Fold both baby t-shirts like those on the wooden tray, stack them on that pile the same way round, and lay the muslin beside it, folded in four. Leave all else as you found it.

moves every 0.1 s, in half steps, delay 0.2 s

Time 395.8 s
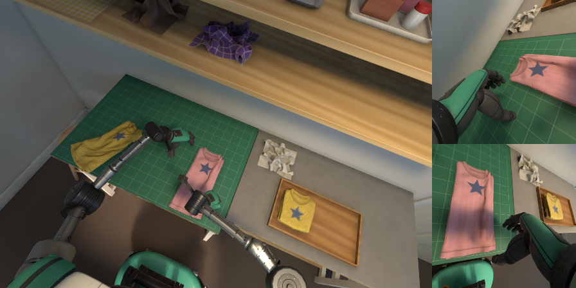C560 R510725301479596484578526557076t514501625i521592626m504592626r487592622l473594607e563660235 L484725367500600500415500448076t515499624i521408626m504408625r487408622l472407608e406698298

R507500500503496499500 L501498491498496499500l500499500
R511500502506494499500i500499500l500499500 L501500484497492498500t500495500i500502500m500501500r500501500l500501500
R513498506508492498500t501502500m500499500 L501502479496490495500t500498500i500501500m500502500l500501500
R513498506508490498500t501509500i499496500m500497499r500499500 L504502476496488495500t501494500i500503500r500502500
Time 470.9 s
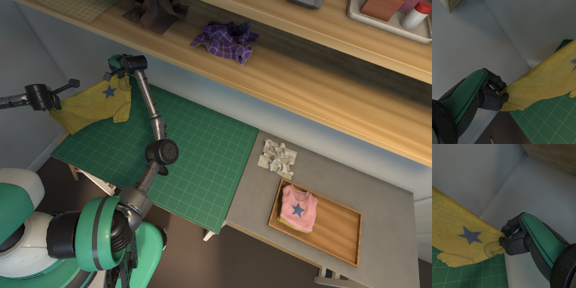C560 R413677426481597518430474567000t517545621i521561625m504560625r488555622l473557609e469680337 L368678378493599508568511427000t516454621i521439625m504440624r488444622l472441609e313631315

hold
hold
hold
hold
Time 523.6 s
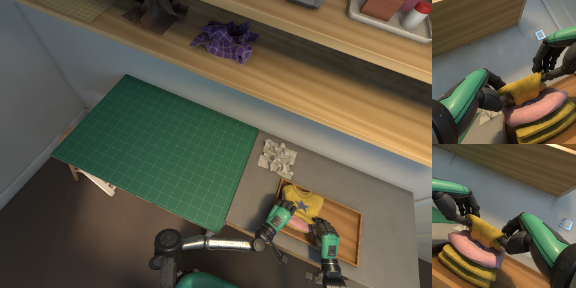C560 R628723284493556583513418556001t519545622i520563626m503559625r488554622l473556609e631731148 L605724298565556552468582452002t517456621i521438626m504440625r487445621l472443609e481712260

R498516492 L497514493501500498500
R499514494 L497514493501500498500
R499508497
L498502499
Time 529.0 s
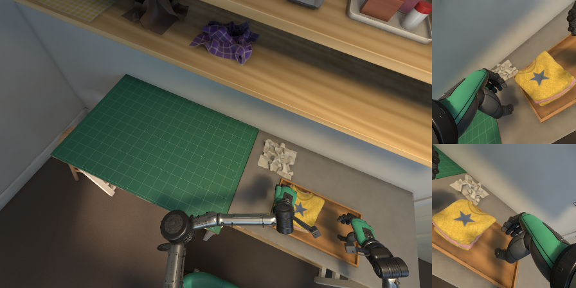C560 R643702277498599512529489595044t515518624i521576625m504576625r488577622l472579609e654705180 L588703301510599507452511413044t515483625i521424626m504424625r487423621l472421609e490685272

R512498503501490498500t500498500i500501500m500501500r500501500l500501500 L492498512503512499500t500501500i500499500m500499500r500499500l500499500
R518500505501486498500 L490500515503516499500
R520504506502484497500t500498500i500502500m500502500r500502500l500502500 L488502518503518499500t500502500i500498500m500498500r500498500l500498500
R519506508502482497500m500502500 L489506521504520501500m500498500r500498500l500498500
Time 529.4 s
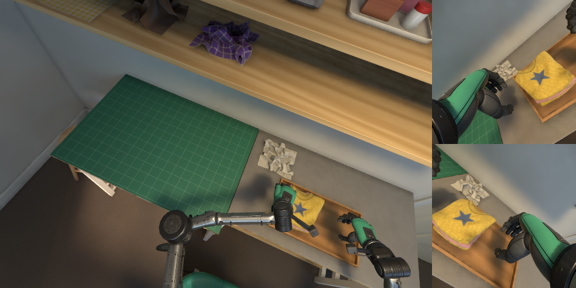C560 R644702278498599512526489596044t515517624i521577625m504576625r488577622l472579609e655705179 L587703302510599507448512415045t515483625i521423626m504424625r487423621l472421609e488685272

R521508509502480497500t501498500i500503500m500503500r500503500l500503500 L489506521506524499500t500502500i500498500m500498500r500498500l500498500
R522508510504478498500i500502500l500502500 L490508522504526498500t500502500i500498500m500498500r500498500l500498500
R521510511504478498500t500497500i500502500m500502500l500502500 L489512524504526498500t500502500r500498500
R520514513504476498500i500502500r500502500 L492516523504526498500t500503500i500498500m500498500r500498500l500498500
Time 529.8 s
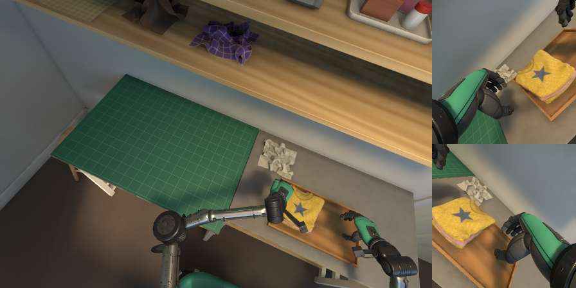C560 R649703279499599513513487598048t515515624i521579625m504579625r488579622l473581609e655705178 L585705306511599509436514425049t515485625i521422626m504421625r487421621l472419609e483686272

R520516513504474498500t500497500i500502500m500502500l500502500 L494516524504528498500i500498500m500498500r500498500l500498500
R519520515504474498500i500502500m500502500r500502500l500502500 L496518524504530498500t500503500i500497500m500497500r500498500l500498500
R516520515506474499500t500498500i500502500m500502500r500502500l500502500 L498520525504530498500r500498500l500498500
R515522517504474501500t500498500i500502500m500502500r500502500l500502500 L499524523503530495500t500502500i500498500m500498500r500497500l500498500
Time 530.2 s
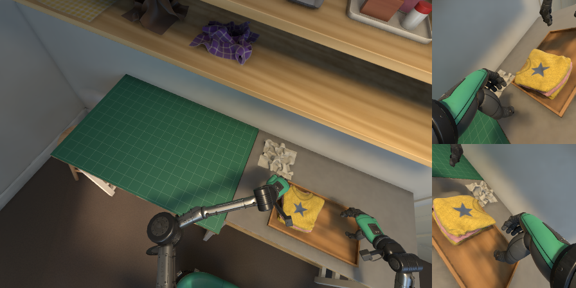C560 R653706282498599516495484599054t515513624i521581625m504581625r488582622l473584609e655705178 L584708311514599509422516439054t515487625i521419626m504419625r487419621l472416609e479688271

R515524517504474501500t500498500i500502500m500502500r500502500 L502524523503530495500t501502500i500498500m500498500r500497500l500498500e501506498
R512526518503474499500t500498500i500502500m500502500r500502500l500502500 L503524521503530495500t501502500i500498500m500498500l500498500
R510524518504474501500t500498500i500502500m500502500r500502500 L506522520503530495500t500503500i500497500m500497500r500498500l500498500
R510526518503474502500t500497500i500502500m500502500r500502500 L507528519502530497500r500498500
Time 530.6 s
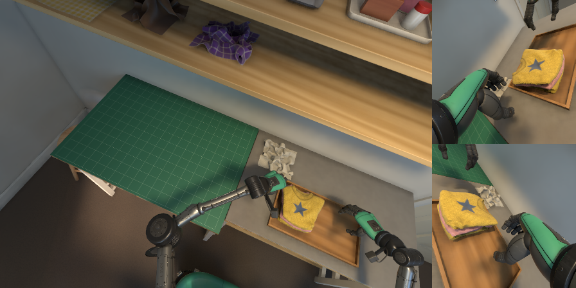C560 R657711286495598518476481595058t515510624i521584625m504584625r487584622l472587609e654705180 L584713316517598508411519459059t515490625i521417626m504416625r487416621l472414609e479690270

R507528519503476502500i500502500m500502500r500502500l500501500 L510526518502528497500t500503500i500497500m500497500r500497500l500498500
R504530519502478501500t500497500i500502500m500503500r500503500l500502500 L512530515502526497500
R500532519503480499500i500502500 L513532513501524496500t500503500i500497500m500497500r500497500l501498499
R499532516503480499500t500498500i500503500m500503500r500502500l500502499 L511532512501522498500
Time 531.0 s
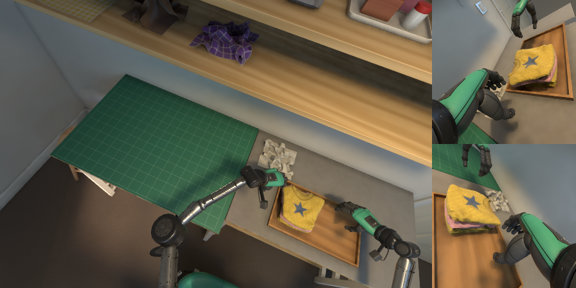C560 R658717290491598519459478588063t515507624i521586625m504586625r487586622l472588609e652705186 L585718320521598505405522479064t515493625i521414626m504413625r487413621l472411609e483692270

R497532515502482501500t500498500r500502500 L512530510501520498500t500503500i500498500m500498500r500498500l500496499
R497528515502486501500t500498500i500502500m500502500r500502500l500502499 L513526509501516498500
R498524513502488501500t500498500 L510522507501514498500
R498514506 L507512504
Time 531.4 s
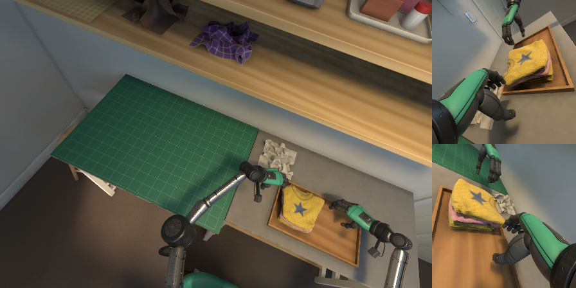C560 R658724294487597519446477581069t515505624i521589625m504589625r487589622l473589609e649705192 L588725323524597501403524496070t515495625i521411626m504411625r487410621l473412609e491694270

hold
R498498499500500500500 L500498500500500500500
L498498499
R500500500
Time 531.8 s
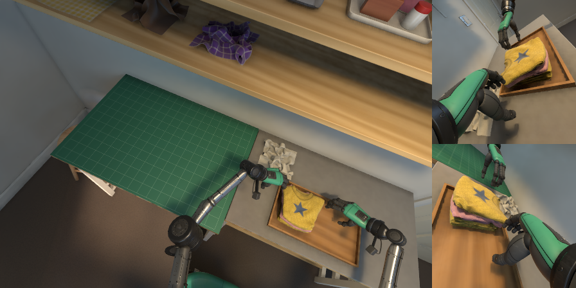C560 R658727295486597519442476578071t515504624i521590625m504590625r487590622l473588609e648704195 L590729324524597500403524502072t515497625i521410626m504410625r487410621l473409609e496694269

hold
R498502499 L501504498
R496504499 L501508498
R494506501 L502510497
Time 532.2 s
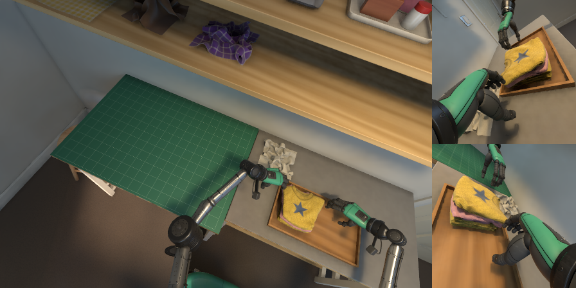C560 R658727295486597519442476578071t515504624i521590625m504590625r487590622l473588609e648704195 L590729324524597499403524502072t515497625i521410626m504410625r487410621l473409609e496694269

R493506500500498500500 L502510497
R493506500 L502512497
R492506502 L502512497
R492506502 L502510497
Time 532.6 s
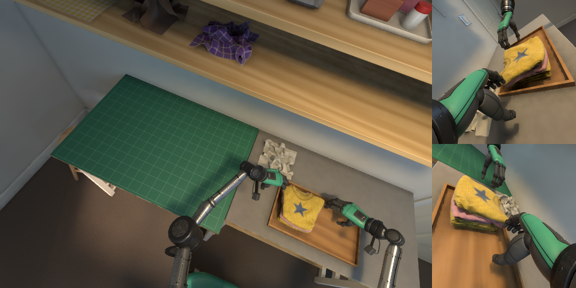C560 R657728296486597519442476578071t515504624i521590625m504590625r487590622l473588609e648705195 L590731323524597499403524502072t515497625i521410626m504410625r487410621l473409609e496695269

R492504502 L504508498
R492504502 L505508496
R491504503 L507508497
R489504502 L508506495
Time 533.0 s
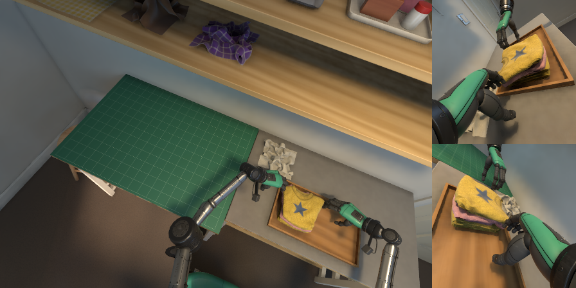C560 R655730296486597519441476577071t515504624i521590625m504590625r487590622l473588609e647706195 L591733323524597499403524502072t515497625i521410626m504410625r487410621l473409608e496696269

R489504502 L508504495
R489504502 L508504495
R491502503 L508504495
R491502503 L510504495
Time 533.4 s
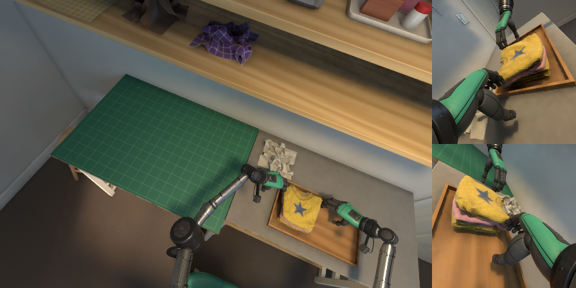C560 R653731297486597519441476577071t515504624i521590625m504590625r487590622l473588609e646707195 L592734322524597499403524502072t515497625i521410626m504410625r487410621l473409609e497697268

R489502502 L510502495
R489504502 L510502495
R491502503 L509502497
R491500503 L509502497
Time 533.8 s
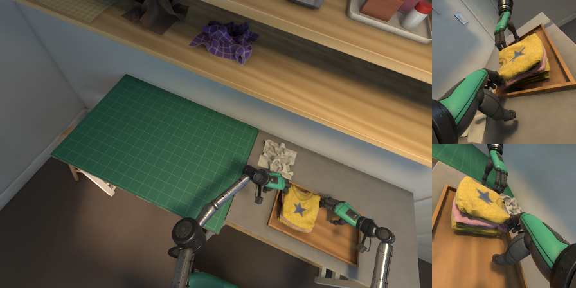C560 R651732297486597519441476577071t515504624i521590625m504590625r487590622l473588609e646707195 L594735321524597499403524502072t515497625i521410626m504410625r487410621l473409608e499697268

R491500503 L510500495
R491502503 L512500493
R491500503 L510500495
R491500503 L510500495
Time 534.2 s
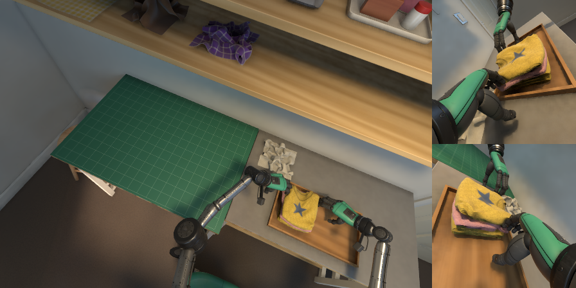C560 R649732298486597519441476577071t515504624i521590625m504590625r487590622l473588609e645708195 L596736320524597499403524502072t515497625i521410626m504410625r487410621l473409609e500697268

R492500502 L510500495
R492500502 L510500495e503492502
R492500502 L510498495e503492502
L507498497
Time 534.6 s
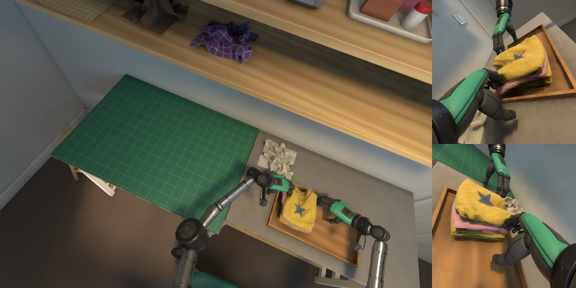C560 R647732299486597519441476577071t515504624i521590625m504590625r487590622l473588609e645708196 L599736319524597499403524502072t515497625i521410626m504410625r487410621l473409608e502697268

hold
R500498500
hold
hold
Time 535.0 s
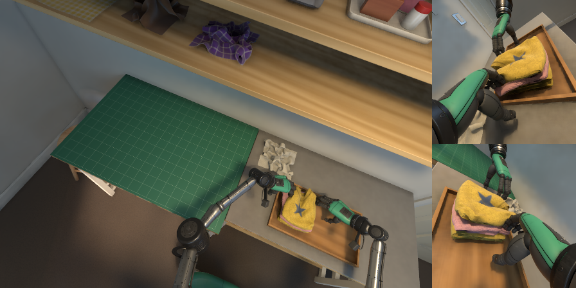C560 R646732299486597519441476577071t515504624i521590625m504590625r487590622l473588609e644709196 L600736318524597499403524502072t515497625i521410626m504410625r487410621l473409608e502696268

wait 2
R505498496 L492498502
R513496492t500501500 L482496505t500499500l500499500
R518494488502500501500 L477492506t500496500i500501500m500501500r500505500l500504501
R517492485i500499500r500498500l499502500 L475490505t500499500r500501500l499500500
R517492485m500499500r500499500l499503499 L475488505t500497500m500502500r500505500l500504500
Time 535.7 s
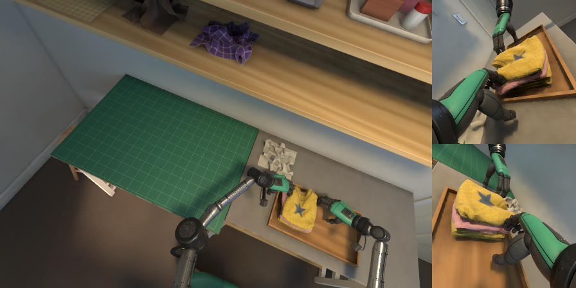C560 R648732298486597519441476577071t515504624i521590625m504590625r487590622l473588609e645708195 L598736319524597500403524502071t515496625i521410626m504410625r487410621l473409608e501696268

R518490488t500501500i500498500m500498500r500498500l499502500 L475486505500498500500t500491500i500505500m500504500r500504500l500503500
R517486489500502500500t500505500i500497500m500499500r500495500l500496500 L475482505500494500500t500499500i500499500m500501500r500501500l500501500
R515482491500504500500t500502500i500499500m500498500r500499500l500499500 L474476507500490500500t500495500i500503500m500502500r500503500l500502500
R513476492500504500500 L476470508500484500500t500504500i500499500m500499500r500497500l500497500
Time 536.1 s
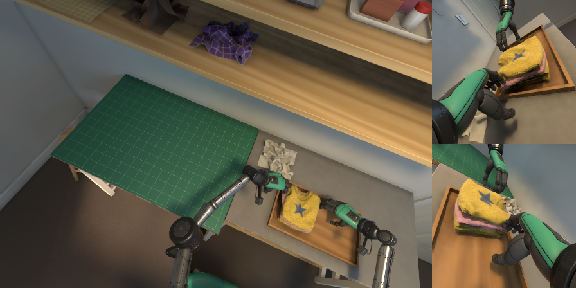C560 R651730296485597520442475577069t515505624i521588625m504589625r487589622l472591609e646708193 L593733320525597500403525501062t515490625i521413626m504413625r487415621l473414609e496696269

R513470492500506500500t500500501i500499500m500498500r500501500l499503499 L477466506499480502500t500502500i500501500m500501500r500498500l500498500
R513466492500508500500t500501500l499502499 L477466506499476502500
R512464493500508500500m500498500r500499500 L477468506500474500500i500501500r501500500l500501500
R509462494500510500500t500505500i500497500m500499500 L476470508500476500500t500497500r500501500
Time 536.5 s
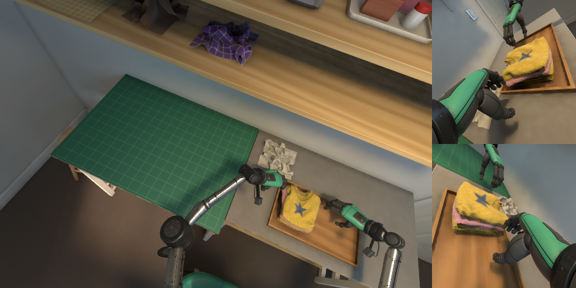C560 R654725294486597521445475579065t515507625i521587625m504587625r487588622l473586610e648707192 L588727322524597503404524489064t515492625i521413626m504413625r487413621l473411609e489695269

R505462496500512500500t500501500i500499500m500498500r500498500l499504499 L476472508500478500500t500499500m500501500l500501500
R503464499500512500500i500499500l499503499 L477472509500478500500t500497500
R498466503500510500500t500499500i500499500m500498500r500498500l499503499 L479472510500478500500t500491500i500505500m500504500r500502500l500501500
R494468506500510500500l500498500 L481472511499478502500t500500499i500499500m500501500l500501500
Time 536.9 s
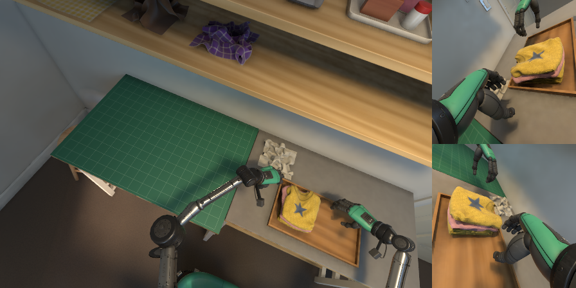C560 R656717293487597521451475584060t515510625i521585625m504585625r487586622l473586610e650705190 L583721324523597507407524472062t515491625i521414626m504414625r487414621l473412609e481693270

R493472507500512500500t500501500r500498500l499503499 L481474511499478502500t500494499i500504500m500503500l500502500
R491472511500512500500t500504500i500498500m500499500l499502499 L481476511499478502500t500504500i500500499m501500500
R489472514500512500500t500501500m500498500l499506498 L482478510499480502500t500502500m500501500r500501500e484482502
R486472515500512500500t500504500i500497500l499502498 L483480511499480502500i500501500
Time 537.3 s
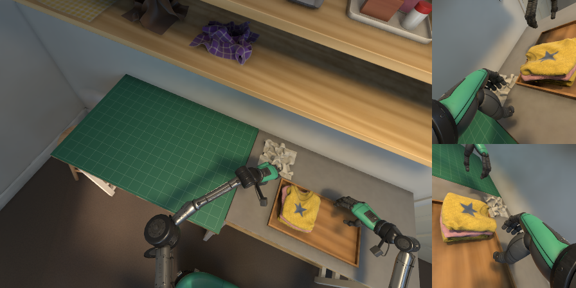C560 R655711294489597522458475587059t515509625i521584625m504584625r487584622l473583611e651704190 L579715327521597511413524457054t515486624i521417626m504417625r487416621l473414609e477691270

R485474516500512500500t500509499i500494500m500496500r500499500l499501498 L485480512499480502500t500501500m500501500r500502500l500501500
R484476518500512500500t500502500i500499500m500499500l499501499 L486482510499482502500m500501500
R482476520501512498500r500498500l500501499 L488482511500482500500r500502500l500502500
R481478519501512498500t500496500l500499500 L488484511500482500500t500495500i500502500m500501500
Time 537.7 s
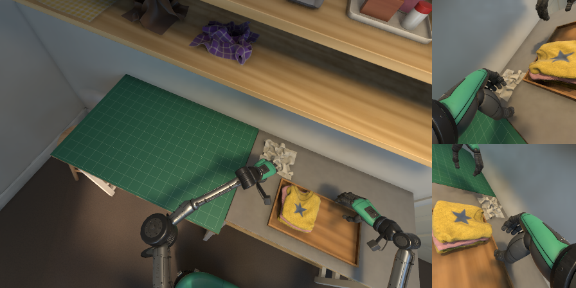C560 R652705297491597523466476591049t515516624i521579625m504581625r487583622l473584609e650703192 L575711329518597513420522444056t515489624i521418625m504418625r487417621l473415609e475688270

R481480519500512500500t500499500i499500500m500499500r500498500 L489486510499484502500t500498500m500502500r500502500
R481482519500512500500i500499500l500498500 L492488509499486502500t500494500i500503500
R482484517500510500500t500501500m500498500r500498500l500498500e498490511 L495490508499488502500t500499500i500501500m500502500l500501500
R483486515500508500500t500505500i500498500 L495490508499488502500r500501500
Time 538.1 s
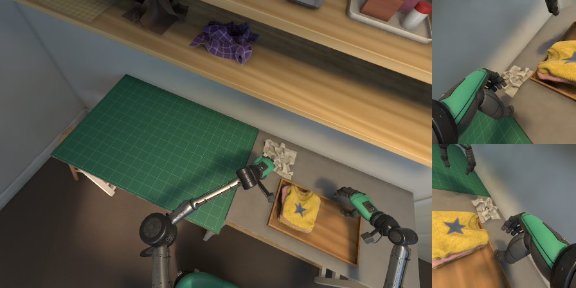C560 R649701302493597523474476593052t515513624i521581625m504581625r488581622l473583609e649701195 L573708332516598515428522434052t515486624i521420626m504419625r487419621l473417609e474686270

R486488515502508501500t500501500i500499500 L496492507499490502500t500502500
R489494510 L496496502
Rt500498500 L497498501502498501500
R500498500 L500498500
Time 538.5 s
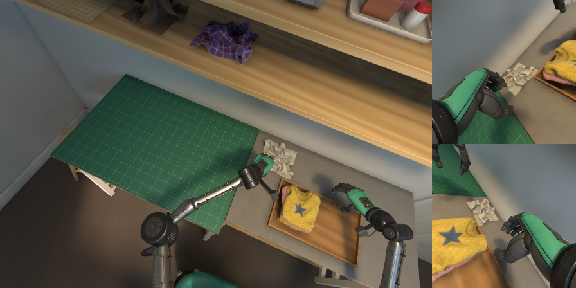C560 R645699305494597524480475595048t515516624i521579625m504580625r488580622l473582609e649700198 L571706334514598515433521429050t515485624i521421626m504420625r487420621l473418609e475685271

hold
hold
hold
B502500501
B507499503
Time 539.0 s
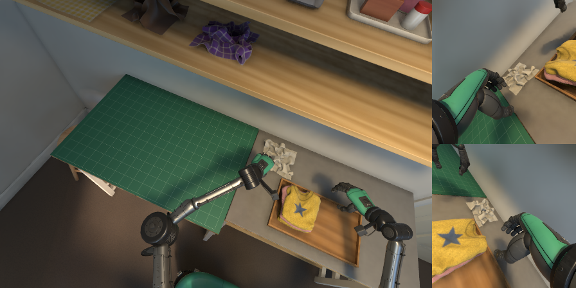C560 R645698305494597524480475595049t515515624i521579625m504579625r488580622l473582609e648700198 L571706334514598516433521429051t515486624i521421626m504420625r487420621l473418609e475685271

B515499506
B522498509
B527498512
B531498514
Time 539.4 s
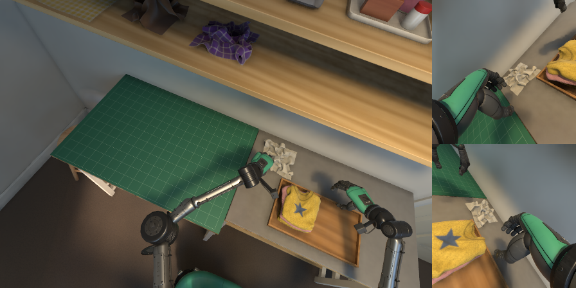C560 R645698308494597525479475594050t515515624i521579625m504579625r488580622l473582609e649700202 L571705336514598516434521428051t515486624i521421626m504421625r487420621l473418609e476685273

B533498514
B532497514
B529498513
B525498511
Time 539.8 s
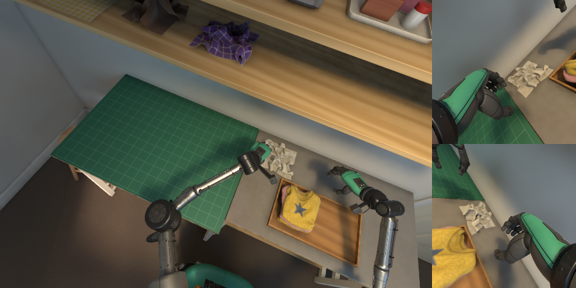C560 R645698324493597524476475594050t515515624i521579625m504579625r488580622l473582609e653700218 L570706349513598516437521426051t515486624i521421626m504421625r487420621l473418609e477685282

B518498508
B510499505
hold
hold
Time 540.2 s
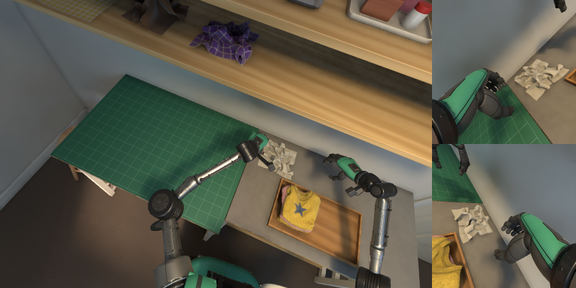C560 R645699338492597523473475593050t515515624i521579625m504579625r488580622l473582609e656700231 L569706360513598516439521423051t515486624i521421626m504421625r487420621l473418609e478685290

hold
hold
hold
R492502505498496499500 L506502502500504500500
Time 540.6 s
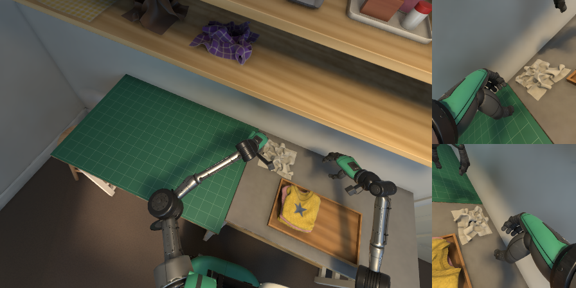C560 R644698338492597524472475593050t515515624i521579625m504579625r488580622l473582609e656699232 L568705360513598517439521423051t515486624i521421626m504421625r487420621l473418609e478685290

R485504505498492499500t500501500l500499500 L512504500500506500500t500499500i500501500r500501500l500501500
R478508507498490499500m500499500 L517506499499508502500m500501500
R477512509497490501500r500499500l500499500 L519510500499508502500m500501500
R476514511496488499500t500505500i500497500m500499500 L519512503499510502500t500495500i500503500m500502500
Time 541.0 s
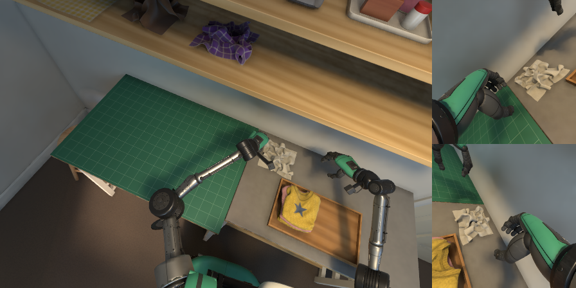C560 R643699339492597523470476592049t515515624i521579625m504579625r488580622l473582609e656699233 L570706361513598516438521425051t515486624i521421626m504421625r487420621l473418609e479685290

R474514511497486498500t500501500i500498500m500498500r500498500l500499500 L519514503497510501500t500499500i500501500m500501500r500501500l500501500
R474514511497486498500t500505500i500498500 L522514503497512501500
R472518510497484498500t500499500m500498500r500498500l500498500 L523514501499512502500t500501500m500501500r500502500l500502500
R474522511495484497500 L523516501499510502500r500501500
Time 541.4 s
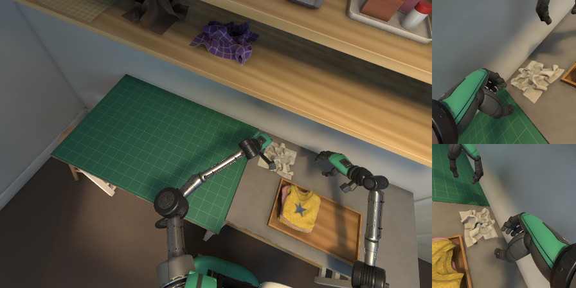C560 R638702341491598520461478590045t515518624i521577625m504578625r488579622l473581609e653699236 L574709361513598514432519429045t515483624i521423626m504422625r487421621l473419609e483685291

R474522511495484497500t500499500r500498500l500498500 L524518504499510502500i500501500r500501500
R476522511497484498500i500499500m500499500 L523520505499512502500t500499500
R475526510497484498500t500501500i500498500l500499500 L524522504499510502500r500501500l500501500
R478528507497484498500t500505500i500498500m500498500 L521522504498508503500t500495500i500503500m500502500
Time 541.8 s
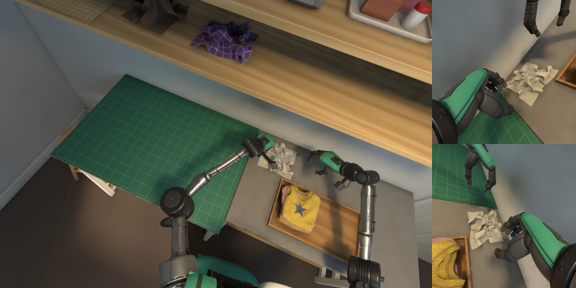C560 R632706343491598515451482585044t515517624i521577625m504576625r488577622l473579609e649698240 L579713362512599511426517435046t515484624i521423626m504423625r487422621l473421609e488686292

R480528509495484497500t500502500i500498500r500499499l500499500 L519522503498508503500t500498500i500502500r500502500l500501500
R483530508495484497500t500505499i500498500m500498500 L518522505498508503500t500495500i500503500r500501500
R481532507497484498500t500500499r500498500l500498500 L517526504498508503500t500499500i500501500r500501500l500501500
R482534505497486498500t500499500 L517526504498508503500t500501500r500501500
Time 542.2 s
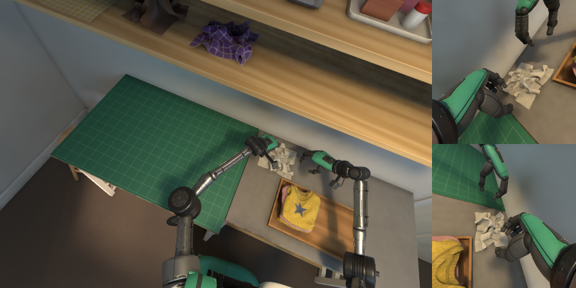C560 R627712345491599511441486579039t515520625i521575625m504575625r488576622l473578609e646697244 L584718362511599509421514440041t515481624i521425626m504424625r487423621l473421609e494687292

R483532504498486496500l500498500 L517526504498506503500t500501500m500501500l500502500
R486532503498486496500t500504500i500498500m500499500r500499500 L514524504498504503500t500501500r500501500
R487532501497488498500t500501500r500499500 L512524503498504503500i500501500r500501500
R490532501497488498500t500504500i500498500m500498500r500499500 L511524505498504503500m500501500
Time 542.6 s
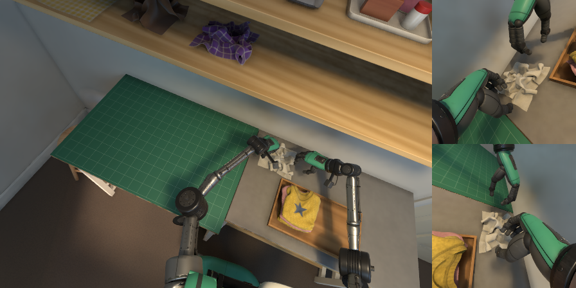C560 R624719347493599508432489573038t515520624i521573625m504573625r488574622l473576609e642696247 L587723363509599506418511444040t515480624i521426626m504425625r487425621l473422609e500687292

R490530501498488496500t501508498i500495499m500497499r500498500l500498500 L509522504498504503500t500499500m499500500r500501500l500501500
R492528502498490496500t500501500i500499500m500499500 L508520503m500501500r500501500
R494526501497492498500t500505500i500497500m500498500 L508518503499502502500i500501500r500502500l500501500
R496524499498494499500t499496501i500502500m500500501r500499500 L506516502498502503500t500499500m500501500r500501500
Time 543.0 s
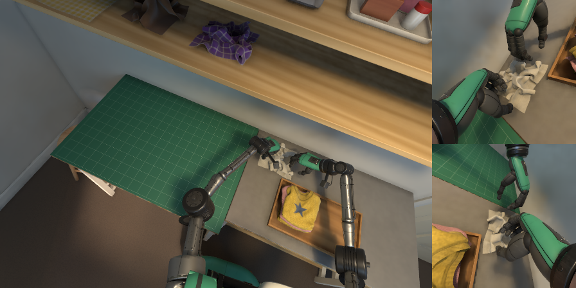C560 R621726347494600505425492566031t515525624i521570625m504571625r488573622l473575609e639696249 L589729364506600504416507446039t515480624i521427626m504426625r488426621l473424609e506688292

R497520498499494497500i500501500 L505514503m500501500
R498512499
hold
hold
